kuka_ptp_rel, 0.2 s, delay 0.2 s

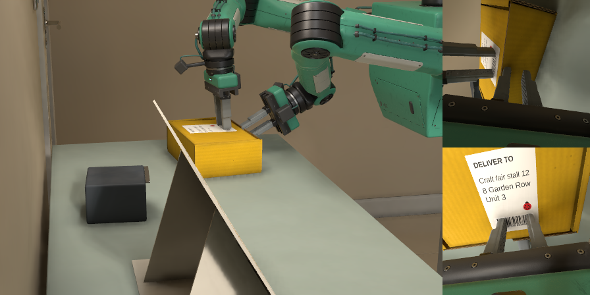R joints 103 19 -101 90 107 -85 64, 581 -27 88, -8 -1 -100, 8 -100 0, 32. L joints 103 3 -116 122 37 -101 40, 521 -36 61, 88 7 -46, -46 -4 -89, 18. Torso joints 493. Base. Camera 1025 1624 495, -25 -93 -26, -97 26 0

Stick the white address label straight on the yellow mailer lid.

R: PTP_REL {A1 1.32, A2 1.49, A3 0.88, A4 -0.83, A5 1.05, A6 -2.11, A7 -1.95}
R: GRIP(69.7)
L: PTP_REL {A1 2.14, A2 8.48, A3 3.28, A4 5.22, A5 4.19, A6 3.17, A7 -1.10}
L: GRIP(70.2)
